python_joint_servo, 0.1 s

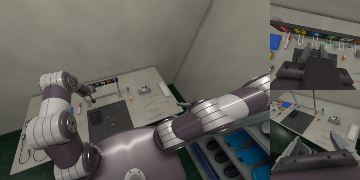R joints 87 37 13 128 53 55 -3, 216 -359 1187, 62 52 -59, 67 -74 6, 94. L joints 3 31 42 84 7 -17 -5, 580 221 1125, 63 7 -77, 9 -100 -1, 29. Torso joints 965. Camera 11 -19 1830, 56 -14 -82, -24 -97 0
right.servo_j([1.513, 0.646, 0.235, 2.226, 0.917, 0.961, -0.045])
right.gripper.move(0.094)
left.servo_j([0.051, 0.544, 0.739, 1.466, 0.116, -0.293, -0.084])
left.gripper.move(0.029)
torso.move(0.965)

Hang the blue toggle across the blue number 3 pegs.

left.servo_j([0.059, 0.596, 0.706, 1.400, 0.093, -0.243, -0.066])
left.gripper.move(0.023)
